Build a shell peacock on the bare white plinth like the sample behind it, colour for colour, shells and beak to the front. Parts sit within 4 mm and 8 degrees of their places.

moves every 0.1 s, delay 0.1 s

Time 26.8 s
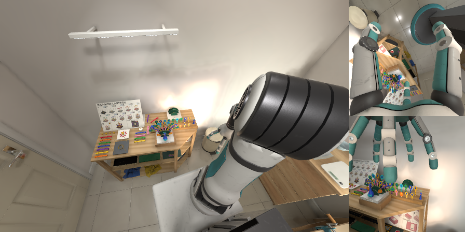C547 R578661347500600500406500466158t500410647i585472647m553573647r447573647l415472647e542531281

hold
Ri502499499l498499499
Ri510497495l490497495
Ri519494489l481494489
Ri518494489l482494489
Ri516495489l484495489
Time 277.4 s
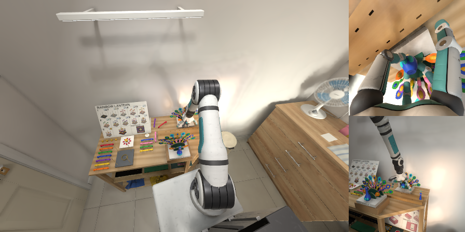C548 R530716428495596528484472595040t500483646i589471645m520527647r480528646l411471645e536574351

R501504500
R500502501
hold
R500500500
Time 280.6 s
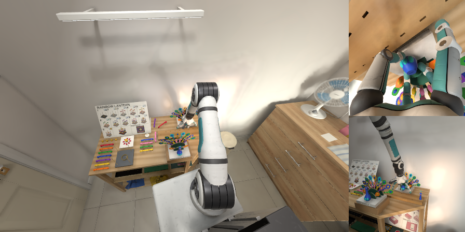C548 R530722429495596529484471594046t500480646i590471645m521530647r478530646l411471645e536578353

Rt500489500i514496490r498502500l487496492
Ri509497493m499499500l488496492
Ri509497493r499501501l490497493
Ri507498494m498497500l492497493
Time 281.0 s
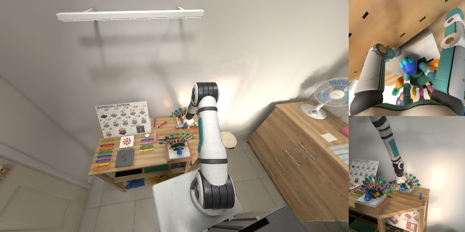C548 R530722429495596529484471594060t500467646i606466635m523532647r476533646l396466636e536578353

Ri505498496r499502501
Rm498497499l498499498
Rl498499498
Rm499498500r500501500
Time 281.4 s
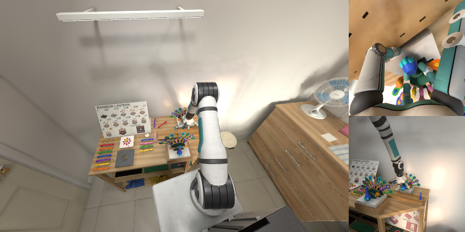C548 R530722429495596529484471594059t500466646i612463630m521530647r475534647l391464633e536578353

Ri502500498l497499497
hold
R500493499i502499498m499499500
R501484499i502499498r501500500
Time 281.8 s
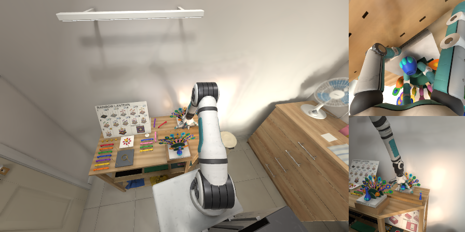C548 R530722429495596529484471594058t500466646i611464631m521528647r475534647l389464631e536578353

R506476498499500500500t500504500m497497500r503496500
R514474495498500499500m497496500r505493500
R527475492496500499500t500504500m497496500r506491500
R539478488494500499500t500501500m499499500r503496500
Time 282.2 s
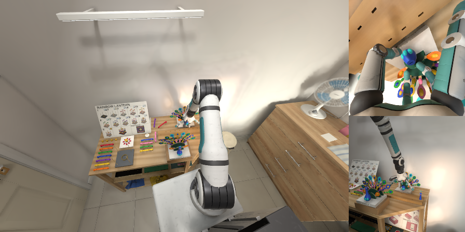C548 R533714428495596527484472595051t500469646i612464630m518526647r477531647l389464631e538572350

R547482486492501499500t500505499i499500500m497496499r502498499l499500499
R550485485491500498500t500501500i501500499m499499500r501498500l498500498
R552489485491500498500t500499500
R552493484492500498500t500503499i502499498m498497499r503496499l499500499
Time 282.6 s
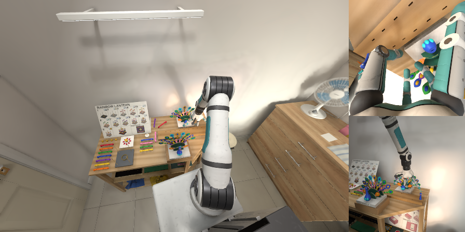C548 R551706423497598517484482597042t500473646i610464632m516522646r481526646l390464631e546567346

R551497484494500499500t500500501i503499497m501500500r501499500l497499497
R549501484497500499500t500501500i502499498m500499500r501499500l497499497
R540506487t500499501i503499497m501501501r501499501
R529509491r501499500l496499496
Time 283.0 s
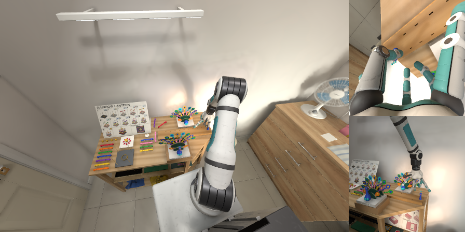C548 R573705417498600509484491598040t500473646i611464631m516521646r483524646l390464632e557567344

R516507495
hold
hold
R499499499
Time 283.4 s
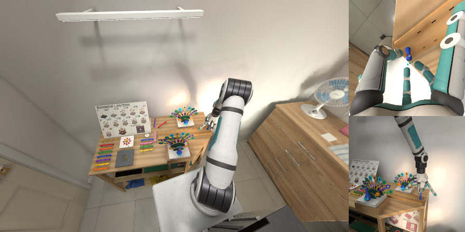C548 R581708414499600509484491598040t500472647i611464631m516522647r483523647l389464631e561569344

hold
hold
hold
R499509500500501500500
R499519501500502500500
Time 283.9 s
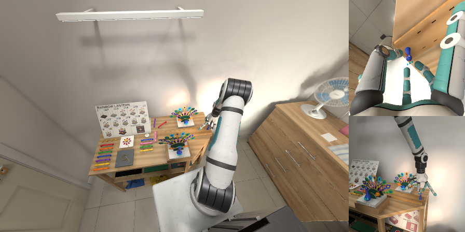C548 R581708415499600509484491598040t500472647i611464631m516522647r483523647l389464631e561569345

R499526503
R500526504
R500525504
R499521503
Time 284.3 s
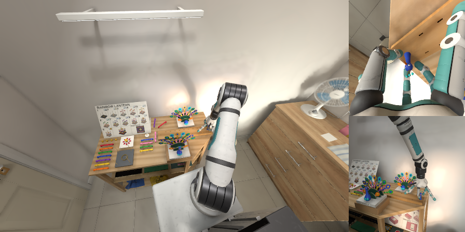C548 R581719416499600508486492599040t500472647i611464631m516522647r483523647l389464631e562577349

R499512501
hold
hold
Rt500502500i502500498m498498500r501499500l498499498
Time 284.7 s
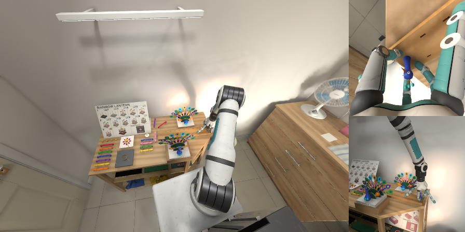C548 R581724417499600509486491599040t500472647i611464631m516522647r483523647l389464631e563582351

Rt500505500m496495500r503496500
Rt500505500
Rt500505500i502499498m496495499r503496500
Rt500505500m496495499r503496500
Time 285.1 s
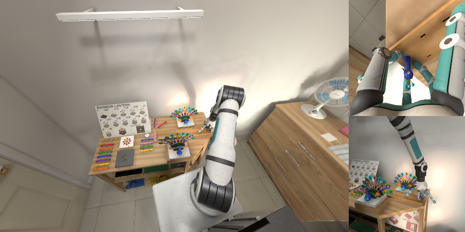C548 R581724417499600509486491599030t500477647i610465632m513518647r486520647l389464631e563581351

Rt500505500m497495500r503496500
Rt500505500m497496500r503496500
Rt500506500m497496500r503496500
Rt500506500m496495500r503496500
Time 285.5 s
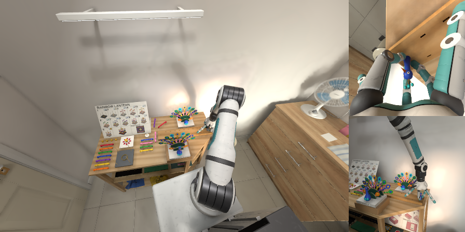C548 R581724417499600509486491599019t500483647i611464631m510513647r489515647l389464631e563581351

Rt500506500m500500499r503495500
Rt500502499m498498498r501498499
Rt500505496i500500499m496494496r503496496l500500499
R500500499t500508495i496501503m494492496r505494495l503501503
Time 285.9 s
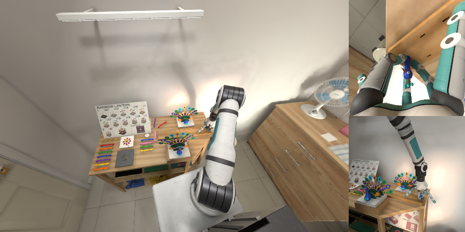C548 R581724417499600509486491599014t500487648i611464631m509513647r490513648l389464631e563581351

Ri494502505l506502505
Ri494502505l507502505
Ri496501503l506502505
Rl506502504
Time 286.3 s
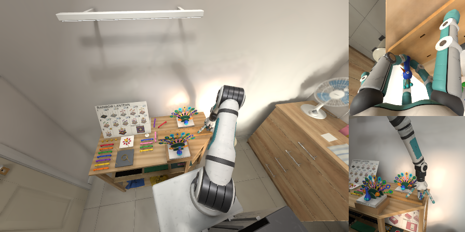C548 R581724417499600509486491599013t500487647i602467638m509511647r491513646l396466637e563581351

Ri499500501l506502504
Rl503501502
R500498499
R500490499
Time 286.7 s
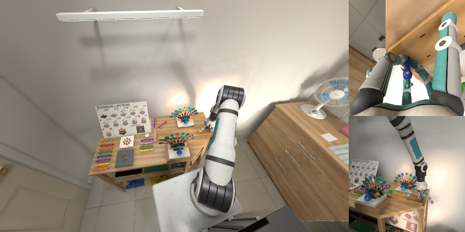C548 R581724417499600509486491599013t500487647i600467640m509512647r491513646l404469643e563581351

R498481499
R491477502
R481478505
R469481509500499500500
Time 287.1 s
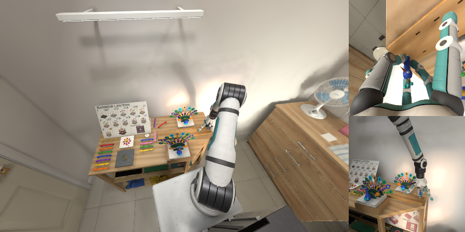C548 R578717418499600509486491599013t500487647i600467640m508511647r491513646l403469642e561577350

R460482511
R455484513
R453486513
R453487513500499501500
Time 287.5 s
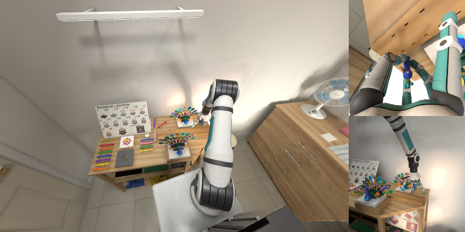C548 R561710423499600509485491598013t500487647i600467640m509511647r491513646l403469642e552573349

R453488513
R456491512500499500500
R459493511
R466495510
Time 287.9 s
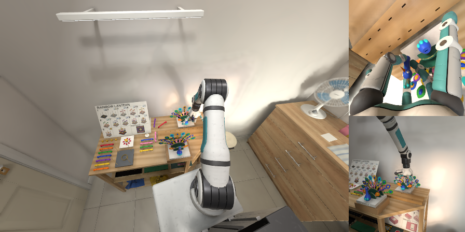C548 R542706428499600508484492598013t500487647i600467640m508511647r491513646l403469642e542572350

R473498508
R481501506
R486503504500499501500
R493502502
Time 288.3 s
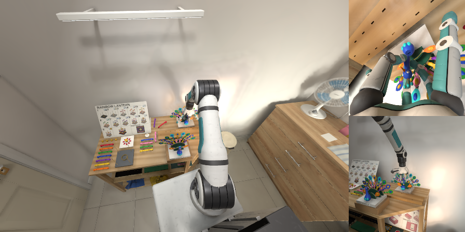C548 R531706431499600508483492598013t500487647i600467640m508511647r491513646l403469642e536574351

R498501500
R500499499
hold
hold
Rt500508495i499500500m494494495r505496497
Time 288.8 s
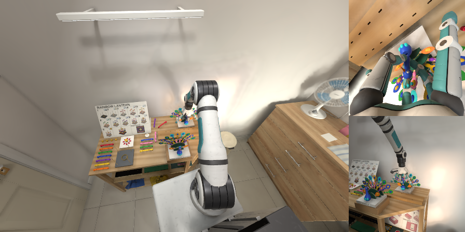C548 R530707432498600508483492598013t500487647i600467640m508511647r491513646l403469642e535575351

hold
Ri498501501m494494496
Rt500507496i495502503
hold
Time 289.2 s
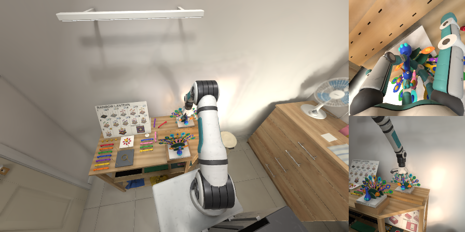C548 R530707432498600508483492598013t500487646i598468640m508512647r491513646l403469642e535575351

hold
Ri497501502
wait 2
R501503499500501501500
R502506500499501502500
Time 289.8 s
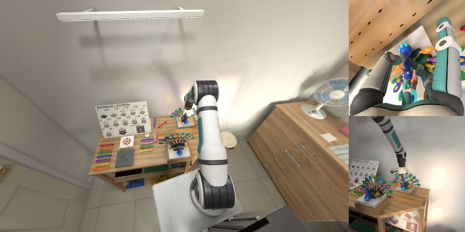C548 R530707432498600508483492598013t500487646i593470644m508512647r491513646l403469642e535575351

R502506500
R501503500
R501502499
R501501500
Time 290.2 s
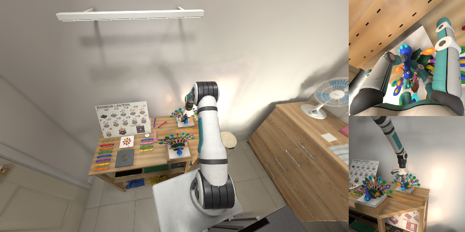C548 R530709432497600507484493598013t500487646i593470644m508512647r491513646l403469642e536577352

R501501499
R500501499
hold
R500500499
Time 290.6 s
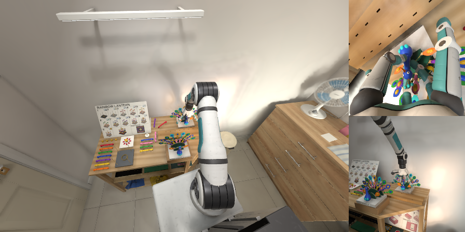C548 R530710432497600507484493598013t500487646i593470644m508512647r491513646l403469642e536578353

hold
hold
R500503499500500501500
R500507500500499501500
R501506500
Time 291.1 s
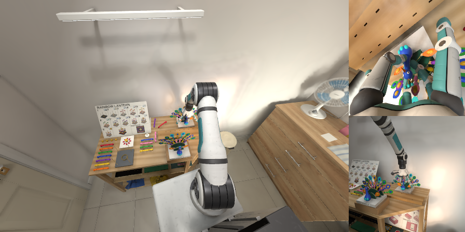C548 R530711432496600507484493598013t500487646i593470644m508512647r491513646l403469642e536578353

hold
R500499499
hold
hold
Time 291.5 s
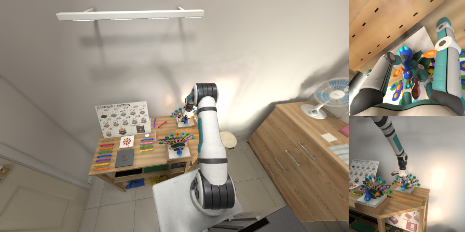C548 R530713432496600507483492598013t500487646i593470644m508512647r491513646l403469642e536579354

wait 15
Ri501500499m494493495r504495497
hold
Rt500504498m497496497r502497498l499500499
Rt500501500i500500501m499500500r501500500l499500500
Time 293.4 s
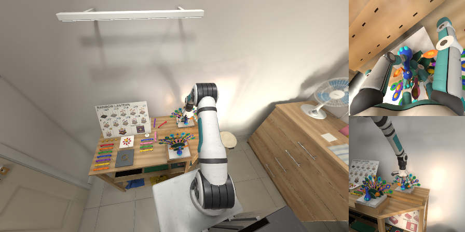C548 R530712432496600507483492598013t500487646i593470644m508512647r490513646l403469642e536579354

Rt500499500m500501500r500501500
Rm501501500r500501500l499499499
Ri499500500
Rt500499500i502499499m501501500r499501500l501500501
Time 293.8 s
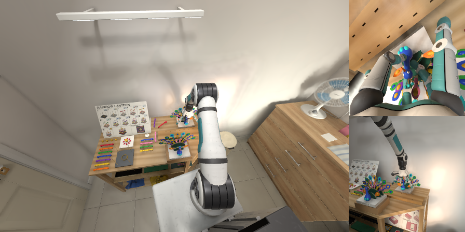C548 R530712432496600507483492598016t500486647i593470644m509513647r490514647l403468642e536579354

Rt500495500i503499498m503504500r497504500l499500500
Rt500490500i514495490m505506500r495507500l492498494
Rt500489500i512496492m506508500r494508500l489497492
Rt500491500i517495487m505507500l492497494
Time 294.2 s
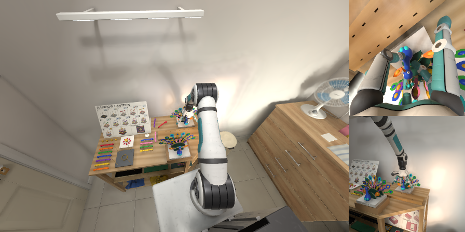C548 R530713432496600507483492598028t500479647i597468642m513517647r486519647l400468640e536579354

Rl494498495
Ri507498494r499501500l492497493
Ri506498494
Ri504499496l493498494
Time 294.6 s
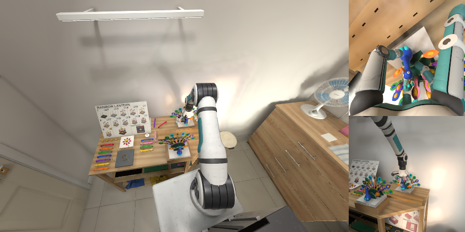C548 R530713432496600507483492598040t500472647i608465634m516522647r483523647l392465634e536579354

hold
hold
R501490497
R501481496
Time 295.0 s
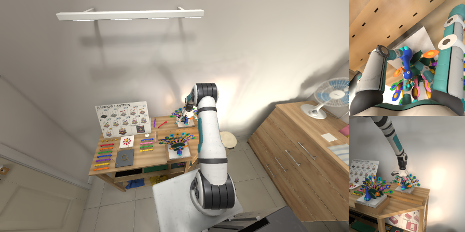C548 R530712432496600507483493598040t500472647i608465633m517523647r483523647l387464630e536579354

R501471494
R501466493
R502459494
R502455496499500500500
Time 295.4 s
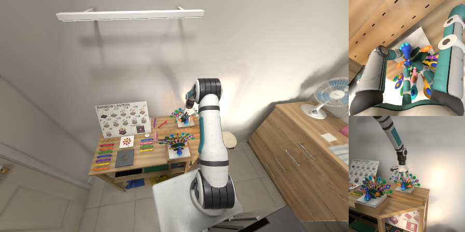C548 R530700430496600507483492598040t500472647i608465633m517523647r483523647l387464629e536571349

R502450498498500499500
R503447499498500499500
R504448499498500499500
R506452499497500498500
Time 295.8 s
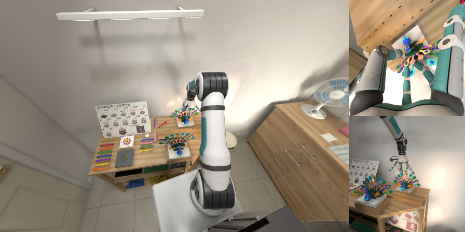C548 R531679429497600505483494598040t500472647i608465633m517523647r483523647l387464629e537561341

R507462500
R508475501
R508492500499500500500
R508507500
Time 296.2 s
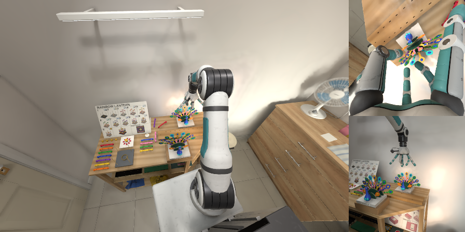C547 R535665430499600503483497598040t500472647i608465633m517523647r483523647l387464629e538556337

R507522500498499499500
R507531500
R506532499499500499500
R505526499
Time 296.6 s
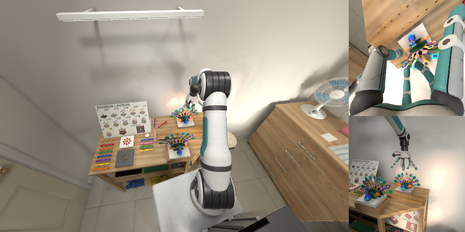C548 R537675430500600501482499598040t500472647i608465633m517523647r483523647l387464629e538560341

R503514499
R501504499
hold
hold
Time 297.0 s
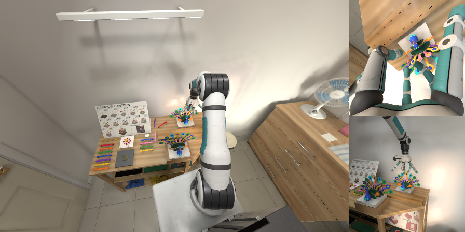C548 R538681430500600500482500598040t500472647i608465633m517523647r483523647l387464629e539563343

hold
hold
hold
hold
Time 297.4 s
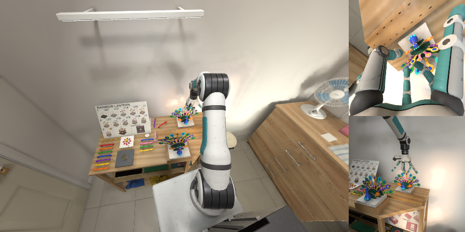C548 R538681430500600501482499598040t500472647i608465633m517523647r483523647l387464629e539563343

hold
hold
hold
hold
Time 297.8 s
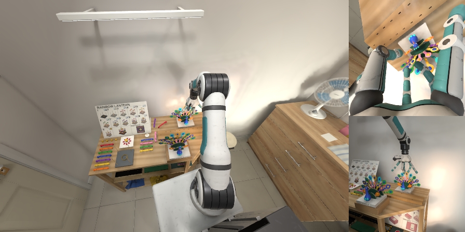C548 R538681430500600501482499598040t500472647i608465633m517523647r483523647l387464629e539563343

done
